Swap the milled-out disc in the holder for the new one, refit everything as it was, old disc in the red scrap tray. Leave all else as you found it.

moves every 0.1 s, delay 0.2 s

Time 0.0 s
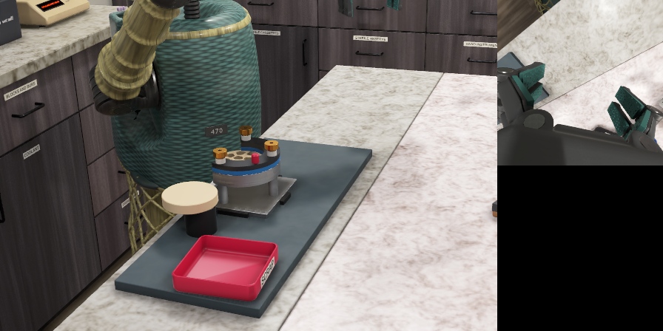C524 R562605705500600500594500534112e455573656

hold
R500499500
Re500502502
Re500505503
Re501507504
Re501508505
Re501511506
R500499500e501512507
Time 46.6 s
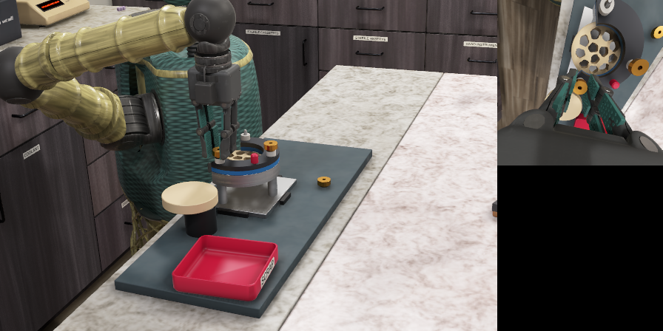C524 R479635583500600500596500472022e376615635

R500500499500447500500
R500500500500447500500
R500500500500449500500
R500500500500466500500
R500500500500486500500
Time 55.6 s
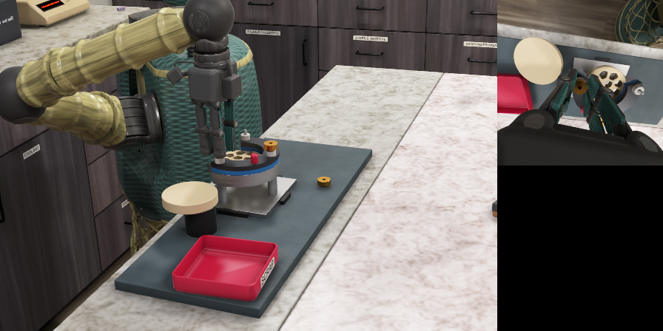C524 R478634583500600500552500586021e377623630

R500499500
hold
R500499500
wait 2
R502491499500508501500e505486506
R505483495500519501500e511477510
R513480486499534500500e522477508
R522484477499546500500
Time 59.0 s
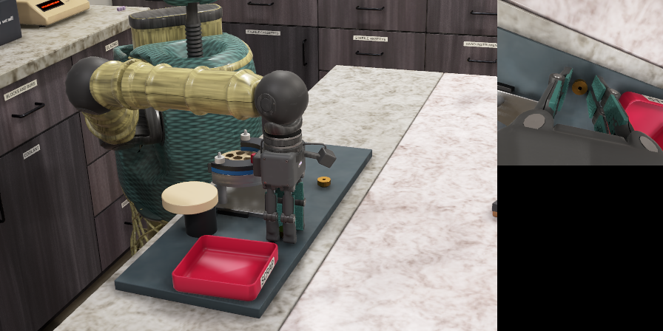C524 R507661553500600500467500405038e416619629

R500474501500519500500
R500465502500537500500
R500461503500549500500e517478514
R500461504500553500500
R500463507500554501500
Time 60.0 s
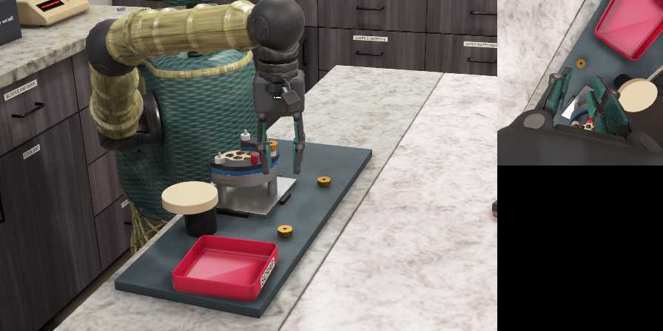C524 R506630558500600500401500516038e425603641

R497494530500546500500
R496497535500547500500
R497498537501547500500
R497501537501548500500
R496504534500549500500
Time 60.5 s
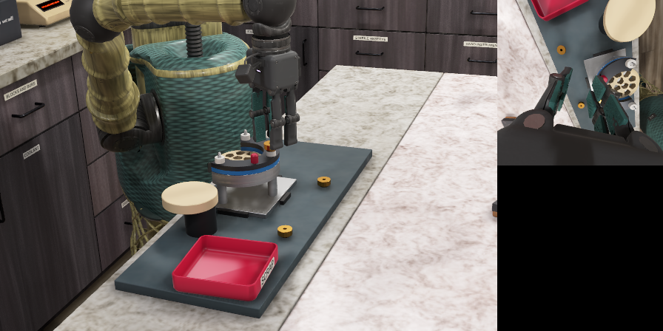C524 R504626574500600499452500587038e417589653

R497508529500547500500
R498513520501541500500
R499517511501530500500
R500516504500515500500e504494508
R500510501
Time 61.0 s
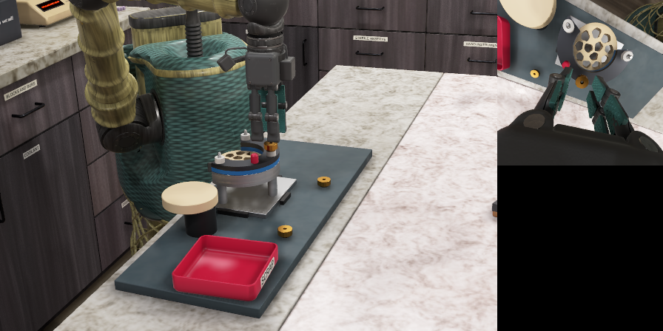C524 R502630589500600500532500595038e412575668

hold
hold
R500500500
hold
hold
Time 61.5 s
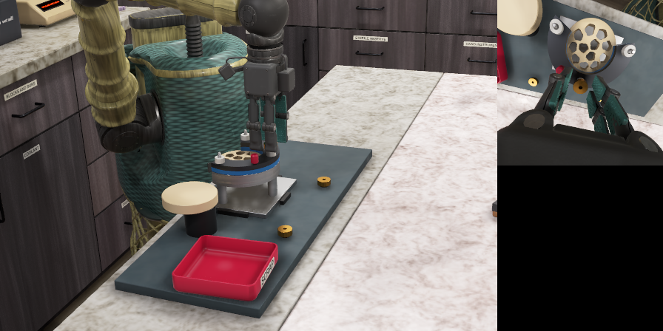C524 R502634589500600500540500592038e412574670

R500500500
R500501500
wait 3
R500499500500500500462
hold
hold
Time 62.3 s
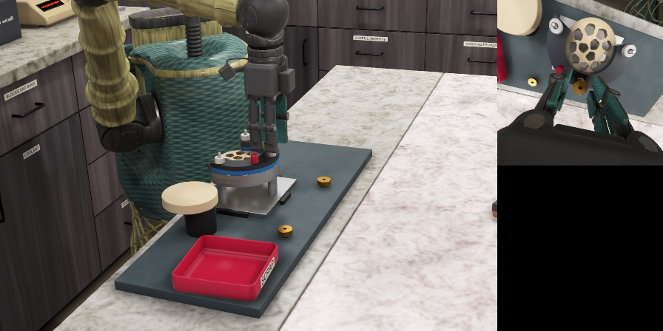C524 R502634589500600500539500592038e412574670

hold
R500500499500492500500
R500500500501470500500
R500500500501452500500
R500500500501446500500
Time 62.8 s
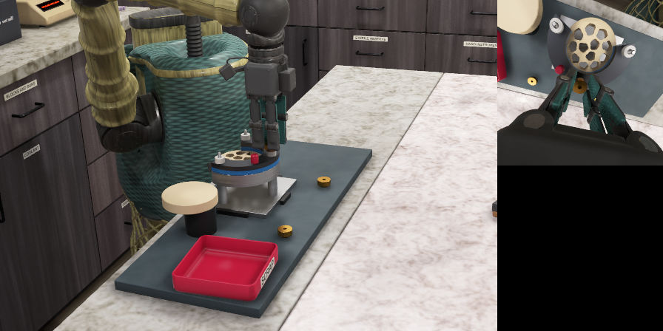C524 R502634589500600499535501594023e412574669

R500500500501445500500
R500500501501445500500
R500500501501445500500
R500500501501445500500
R500500502501445500500
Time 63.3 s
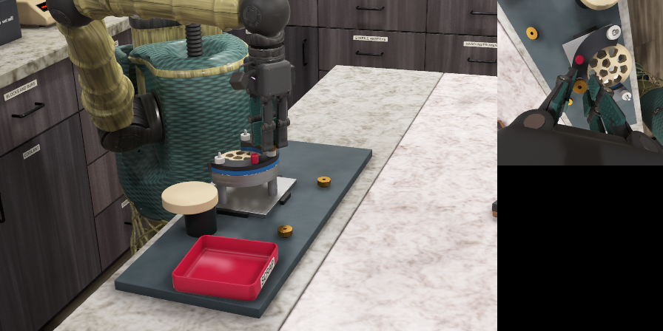C524 R502634589500600499442500582023e403582658

R499501502501445500500
R499501502501445500500
R499501502501445501500
R498501502501444501500
R498501502501444501500
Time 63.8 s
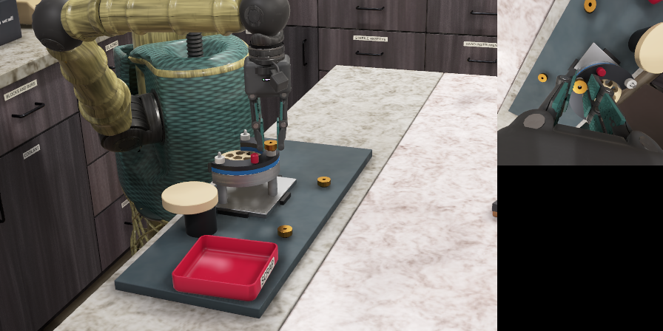C524 R502634589501600499400500492023e398592648

R497501501501445501500
R497501501501446501500
R497501501501446501500
R497502500500446502500
R497502500500447502500
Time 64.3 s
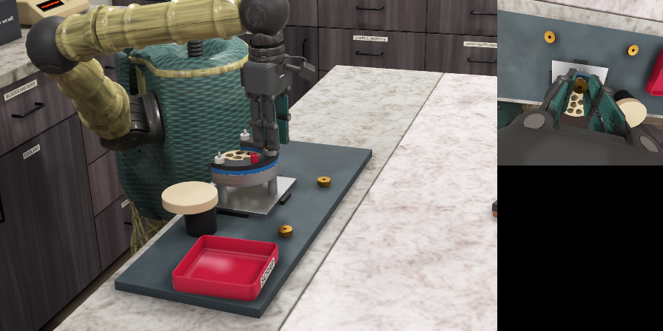C524 R503634589501600499457500410023e395602640

R497502500501448501500
R497502499501447501500
R497502499500448501500
R497501499501448501500
R497501499501448501500
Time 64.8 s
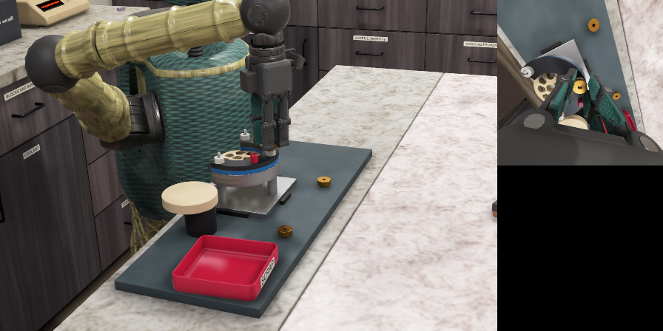C524 R502634590500600500553499415023e395610635

R498501499500448500500
R498502499500447500500
R498501499500448501500
R499501499500448501500
R499501499500448500500
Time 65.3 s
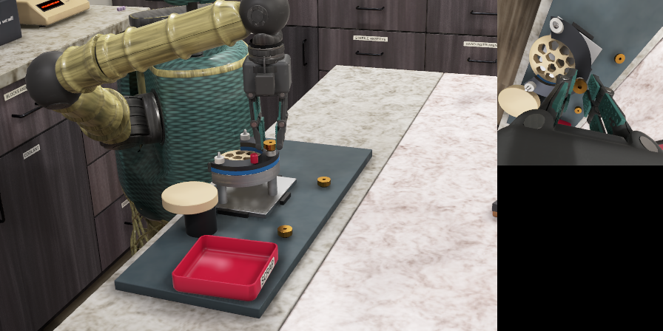C524 R502634590500600500600500508023e396618629

R499501499500448500500
R500501499500448500500
R500501499500461500500
R500501499500482500500
hold
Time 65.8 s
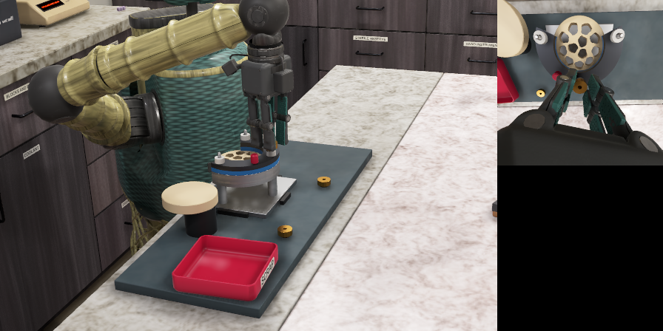C524 R502634589500600500557500582023e397623627

hold
R500501500501501500510
hold
hold
hold
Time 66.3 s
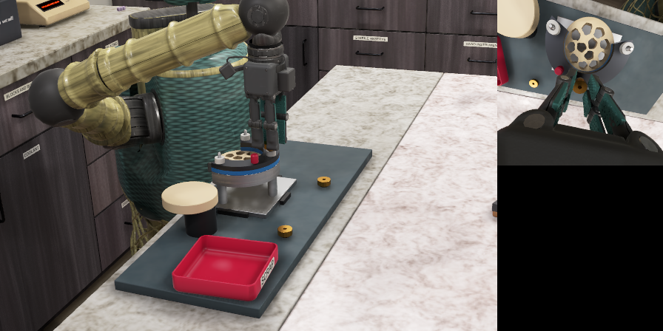C524 R502634589500600500544500590032e397624626

R501499501500504501500
R501499500500523501500e498483509
R501500500499541500500
R500498502499550500500
R500500500500552500500
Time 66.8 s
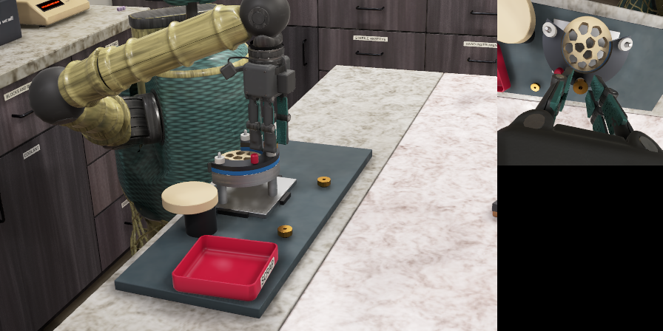C524 R502634589499600500564500577033e396619629

R500501499500553500500
R500500501500552500500
R501499501500552500500
R501499500500552500500
R500500500499553500500
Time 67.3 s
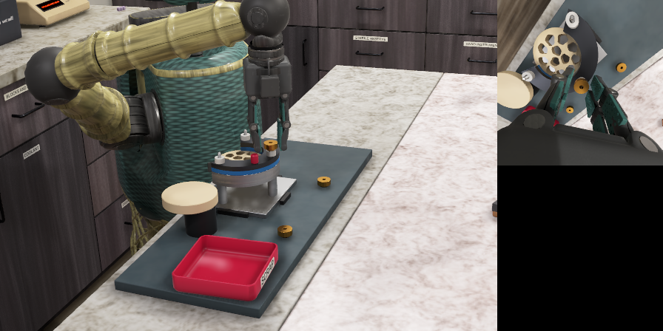C524 R502634589500600500600500490033e396612633

R499499501499553500500
R500499501500552500500
R501500500500553500500
R500500499500553500500
R500499500500552500500
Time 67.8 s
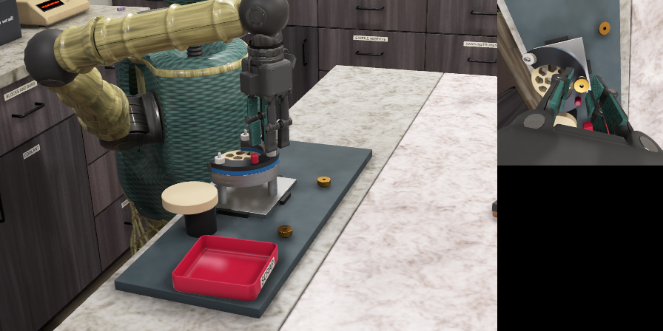C524 R502634589500600500546500411033e395604638

R500499501500552500500
R501500501500552500500
R500500500499552500500
R500499500499552501500
R500499501500550500500
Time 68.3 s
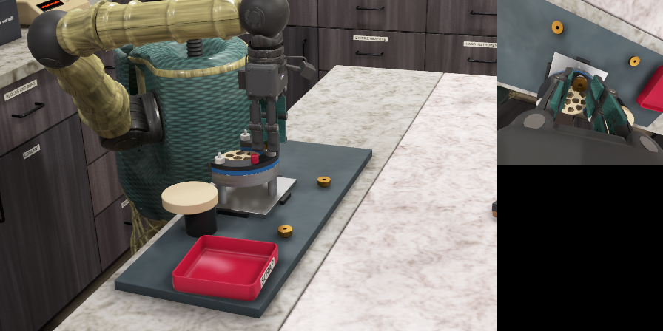C524 R502634589500600501459501409033e396597644

R501499501500547500500e505489511
R500500500500548500500
R500500500500550500500
R501499501500552500500
R500499501500552501500
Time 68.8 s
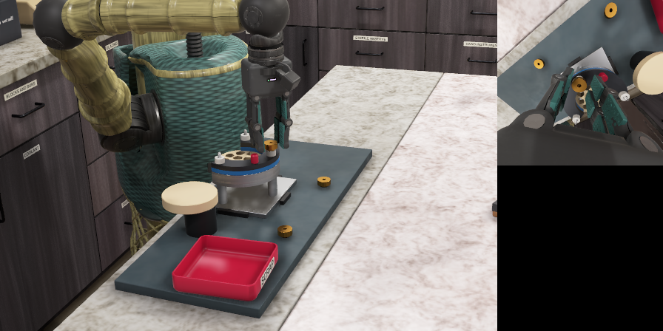C524 R502634589500600500402500479033e399590651

R500500500500552501500
R501500500499553500500
R500499501499553500500
R500499501500552500500
R500500500500552500500
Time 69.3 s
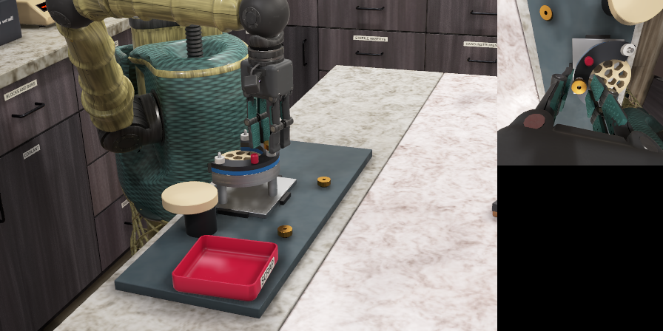C524 R502635589500600500429500570033e405581660

R500500500500553501500
R501499501500552501500e524485523
R501499500499551500500
R500499500499536500500
R499499500500515500500
